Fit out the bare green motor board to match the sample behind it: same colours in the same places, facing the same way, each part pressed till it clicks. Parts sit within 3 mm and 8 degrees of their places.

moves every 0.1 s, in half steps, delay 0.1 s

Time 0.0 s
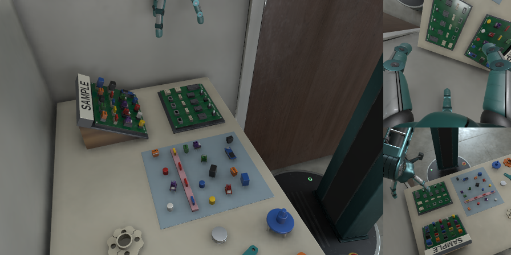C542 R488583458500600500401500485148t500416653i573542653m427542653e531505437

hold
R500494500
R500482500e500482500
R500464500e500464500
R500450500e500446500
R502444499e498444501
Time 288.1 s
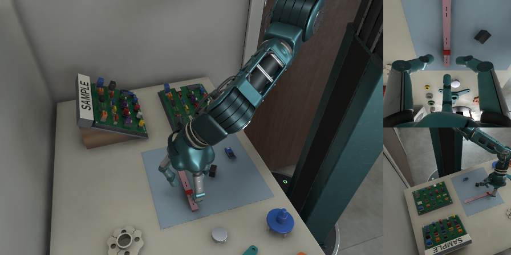C542 R502637351500600500598500478042t500464653i523513653m477513653e557557397

Rt500513500i497498500m503498500
Rt500503499i494497498m506497498
Rt500511495i484491492m516490492
Rt500501500i499500500m501500500
Rt500509498i493496497m507496497
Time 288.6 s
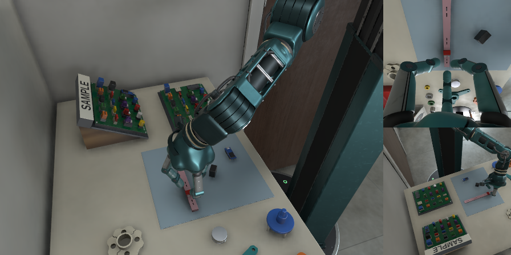C542 R502637351500600500598500478015t500479650i511506649m489506649e557557397

Rt500496502i509505504m491505504
Rt500499501
Rm493504503
Rt500500501
hold
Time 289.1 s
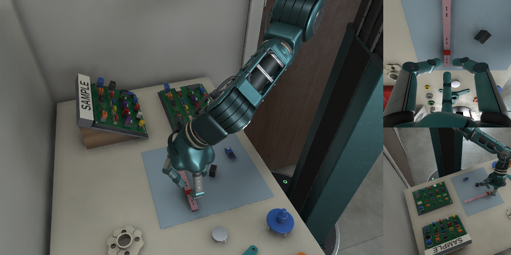C542 R502637351500600500598500478028t500477652i519511652m481511652e557557397

hold
R499484503492500498500
R498470504484498496500
R498472508474498492500
R497486511469500490500
R497496511465500488500
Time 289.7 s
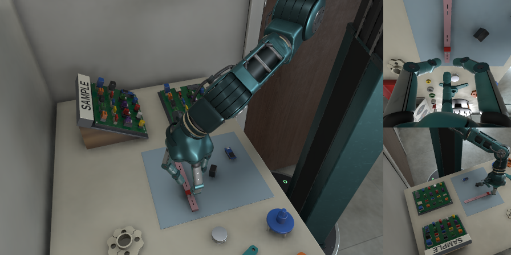C542 R502632351505599487598493480028t500477652i520511652m481511653e560559405

R496500509464500489500
R496502509464500489500
R497504511464500489500
R497506511464498489500
R499510510464498489500
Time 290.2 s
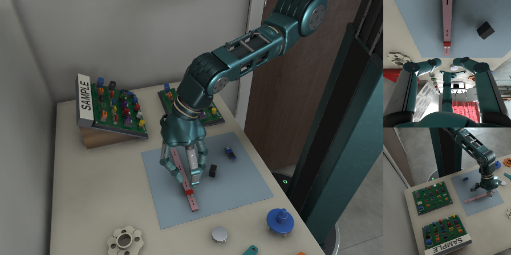C542 R502632353515589457596477485029t500477652i520511652m481511653e563560412

R498518508464500489500
R498528508465500490500
R497538506475502493500
R498544504486502496500
R498532501
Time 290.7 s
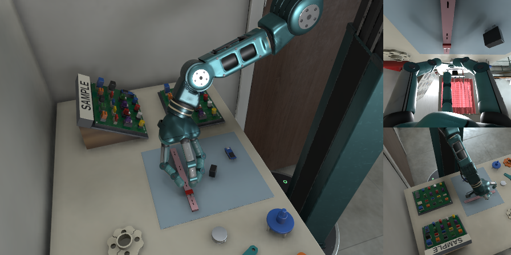C542 R501638354522573435594465493029t500477652i520511652m481511653e559559412

hold
hold
hold
hold
R502508499
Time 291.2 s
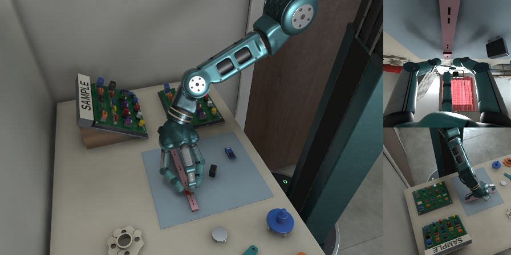C542 R501641354522572434593465493029t500477652i520511652m481511653e558559411

R503516501
R502520499500498500500
R500518500
R498514501
R501512502
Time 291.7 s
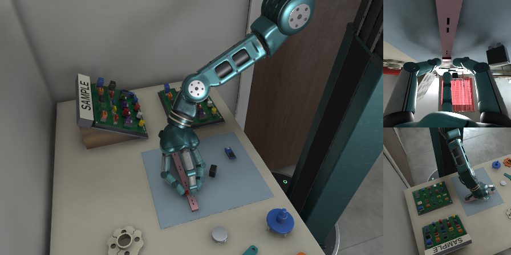C542 R502645354523572434594465494029t500477652i520511652m481511653e555558410

R500508500
hold
R500500500
hold
Rt500505500i496498500m504497500
hold
